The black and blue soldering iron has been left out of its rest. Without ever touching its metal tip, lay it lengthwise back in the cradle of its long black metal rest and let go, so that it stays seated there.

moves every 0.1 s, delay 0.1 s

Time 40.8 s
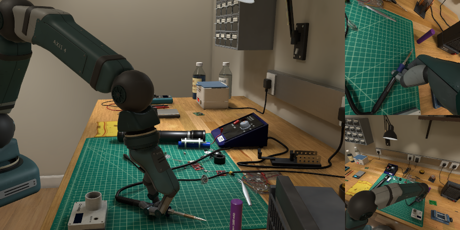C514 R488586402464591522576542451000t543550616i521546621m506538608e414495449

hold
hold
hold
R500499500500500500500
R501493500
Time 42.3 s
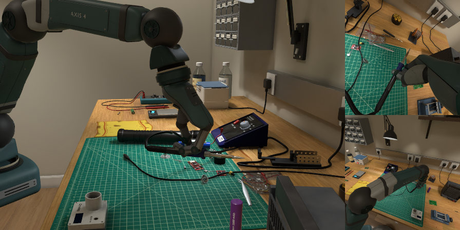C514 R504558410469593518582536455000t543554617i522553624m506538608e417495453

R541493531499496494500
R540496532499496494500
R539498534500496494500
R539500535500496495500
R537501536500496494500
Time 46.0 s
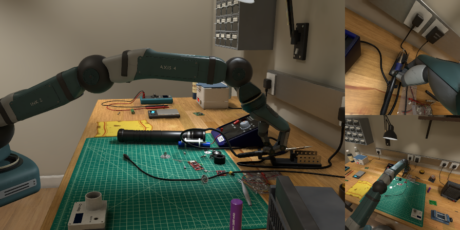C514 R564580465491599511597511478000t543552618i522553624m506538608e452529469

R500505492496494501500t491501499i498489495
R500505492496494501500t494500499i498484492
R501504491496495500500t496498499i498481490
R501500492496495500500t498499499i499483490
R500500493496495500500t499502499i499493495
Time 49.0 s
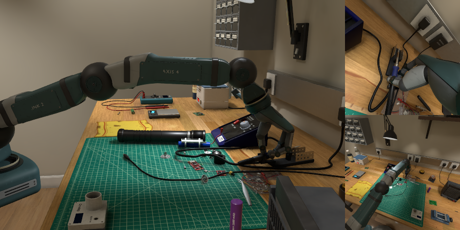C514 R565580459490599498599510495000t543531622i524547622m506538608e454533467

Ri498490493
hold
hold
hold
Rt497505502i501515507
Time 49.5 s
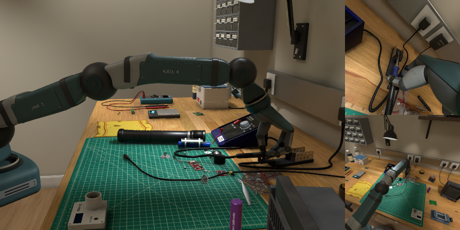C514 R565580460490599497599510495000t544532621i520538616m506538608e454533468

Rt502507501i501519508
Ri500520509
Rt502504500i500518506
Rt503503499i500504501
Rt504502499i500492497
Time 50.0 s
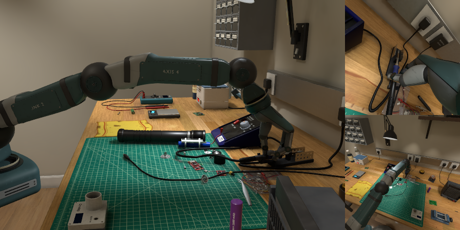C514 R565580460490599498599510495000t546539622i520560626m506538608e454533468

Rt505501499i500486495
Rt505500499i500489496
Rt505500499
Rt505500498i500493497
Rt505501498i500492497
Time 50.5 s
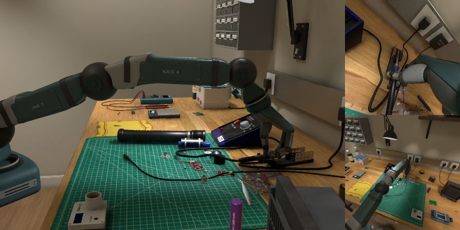C514 R565580460490599498599510495000t553540621i521549622m506538608e454533467

Rt505501498i500492496
Rt505501498
Rt505501498i499501500
Rt505501498i499507503
Rt505501497i499513505
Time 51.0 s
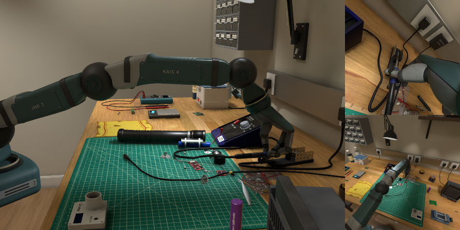C514 R565580460490599498599510495000t560542618i521541618m506538608e454533467

Rt505501497i497515505
Rt505501497i498513504
Rt505500497i501502501
Rt504500497i502493498
R500499498t504501497i502490497
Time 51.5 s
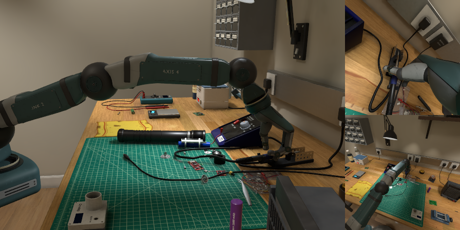C514 R565580460490599498599510495000t568543613i519558625m506538608e454532468

R501498495t504501497i501492497
R501493494500501500500t504501498
R500488495t504501498
R497479496t504501498
R494473495500501500500t503501498
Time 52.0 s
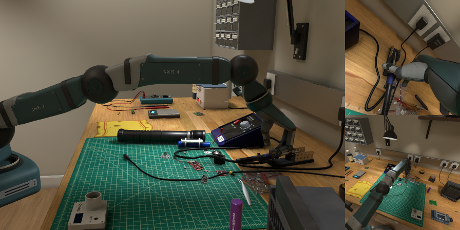C514 R566579458490599498599510494000t574544610i521548621m506538608e454535467

R493474496
R494481497
R496490498
hold
hold
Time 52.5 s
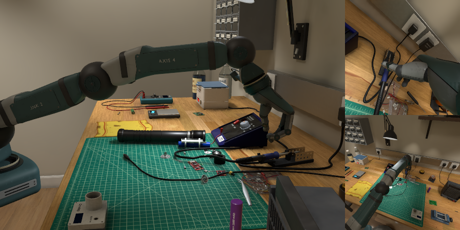C514 R563568456490599498599510493000t577545608i521548621m506538608e453532466

hold
R498493500500500498500t484493510i500517505m499521515
R495485499500501494500t460482517i500528505m499533517
R489474498499501489500t445466515i500536503m499543513
R483467498499501484500t457457507i500538500m500540506
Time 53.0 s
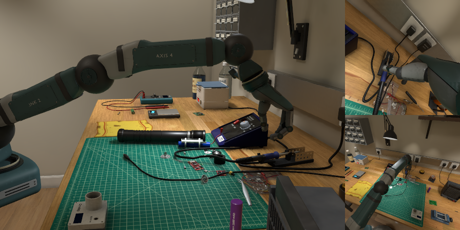C514 R562565456493600497599507492005t562538617i521562625m504555620e450525466

R478465499498502478500t478459499i500533498m500536501
R474467499498502473500t489474497m500525500
R471471499498502470500t494487498m500513499
R470475500497502468500
R470480500497501467500
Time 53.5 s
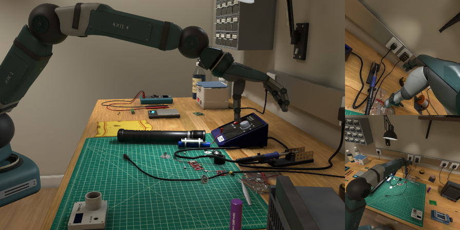C514 R553548455533594494594467490096t517489623i521606624m504605626e422495469

R472486500497501468500
R477491500498501473500
R484495501499501481500
R491498501499500488500
R497499500
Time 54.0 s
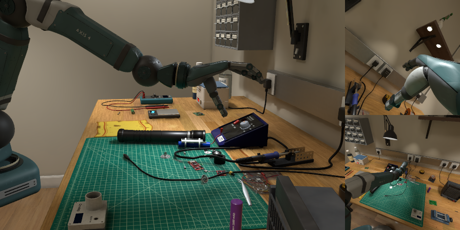C514 R542539455572568489568427491096t516487623i521606624m504606625e405487471

hold
R500500500500500500500
R500501500
hold
hold
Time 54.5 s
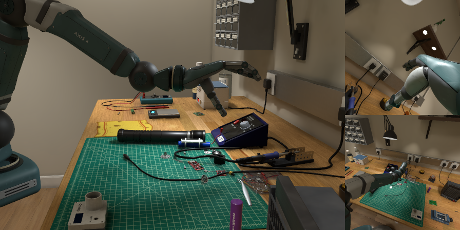C514 R541539455577563489562422491096t516487623i521606624m504606625e405487471

hold
hold
hold
hold
hold
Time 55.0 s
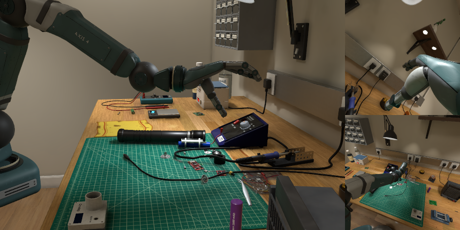C514 R541539455577563489562422491096t516487623i521606624m504606625e405487471

hold
hold
hold
hold
hold
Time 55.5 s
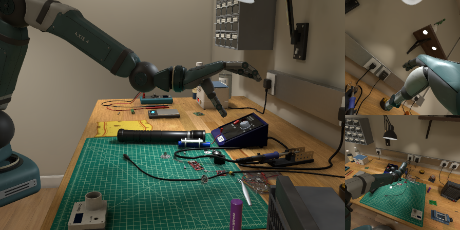C514 R541539455577563489562422491096t516487623i521606624m504606625e405487471

done
